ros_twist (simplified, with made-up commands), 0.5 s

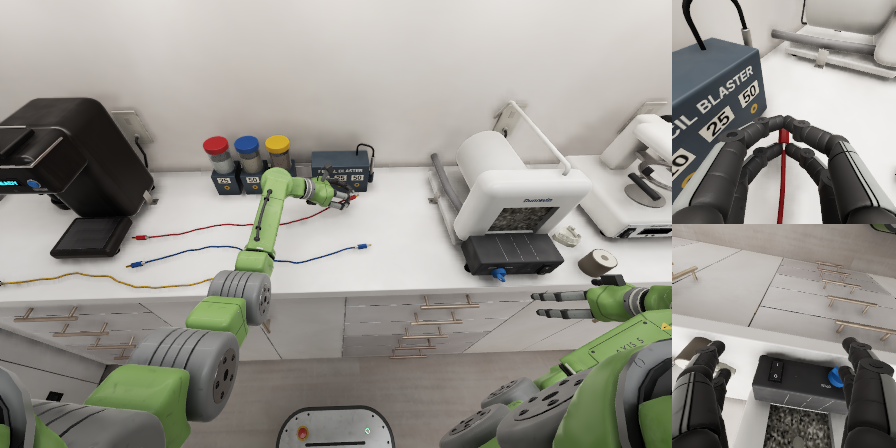R 359 -557 79, 47 -4 -88, -16 98 -13, 126, tips 18 -74 147, 18 74 147, -18 74 147, -18 -74 147. L 726 -58 62, 37 -76 -54, -90 -43 0, 0, tips 18 4 145, 18 -5 146, -18 -8 147, -18 9 147. Base. Camera 111 -4 680, 63 -2 -78, -3 -100 0

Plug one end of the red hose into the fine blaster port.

right_twist: {linear: {x: 0.000, y: 0.000, z: 0.000}, angular: {x: 0.00, y: 0.00, z: 0.00}}
right_gripper: {position: 0.126}
right_thumb: {thumb_x: 0.000, thumb_y: 0.000, thumb_z: 0.000}
right_index: {index_x: 0.000, index_y: 0.000, index_z: 0.000}
right_middle: {middle_x: 0.000, middle_y: 0.000, middle_z: 0.000}
right_ring: {ring_x: 0.000, ring_y: 0.000, ring_z: 0.000}
left_twist: {linear: {x: -0.007, y: 0.013, z: 0.026}, angular: {x: 0.00, y: -0.01, z: 0.67}}
left_gripper: {position: 0.000}
left_thumb: {thumb_x: 0.000, thumb_y: 0.000, thumb_z: 0.000}
left_index: {index_x: 0.000, index_y: 0.000, index_z: 0.000}
left_middle: {middle_x: 0.000, middle_y: 0.000, middle_z: 0.000}
left_ring: {ring_x: 0.000, ring_y: 0.000, ring_z: 0.000}
cmd_vel: {linear: {x: 0.000, y: 0.000}, angular: {z: 0.000}}
